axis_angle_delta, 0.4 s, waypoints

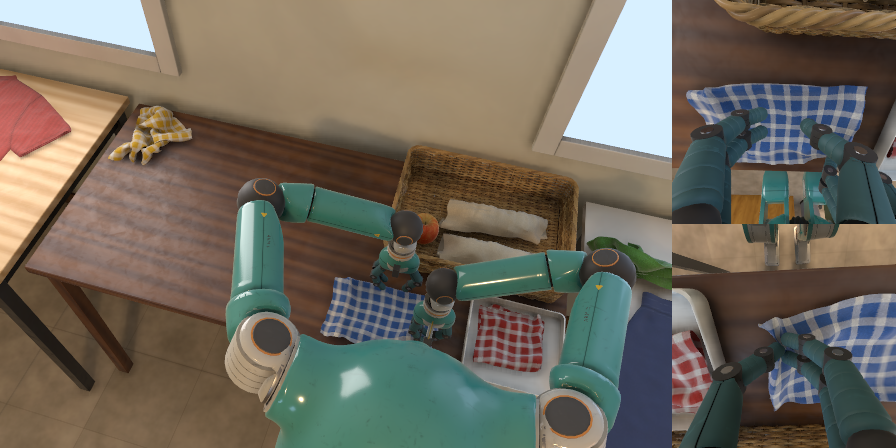R 326 -33 801, -1 0 -100, 0 100 0, 0, tips 0 -8 145, 12 5 146, -12 4 146. L 415 69 846, 0 0 -100, -2 -100 0, 36, tips 0 27 146, 12 -26 147, -12 -26 147. Base. Camera -289 40 2050, 56 14 -81, 26 -96 2

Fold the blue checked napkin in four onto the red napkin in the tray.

right position: 0.0 0.0 0.0; thumb: 0.0 0.4 -0.2; index: 0.0 -0.3 -0.1; middle: 0.0 -0.4 -0.2
left position: -3.5 5.7 -0.3; rotation: 0.53 0.85 -0.02 0.3; gripper: 3.6; thumb: 0.0 0.0 0.0; index: 0.0 0.0 0.0; middle: 0.0 0.0 0.0
base: 0.0 0.0 0.0
